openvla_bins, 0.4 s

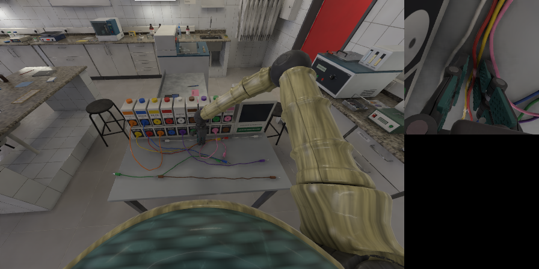R -8 50 981, 0 67 74, 31 70 -64, 19. Camera 777, 0 -67 -74

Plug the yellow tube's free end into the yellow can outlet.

135 126 130 128 131 132 43
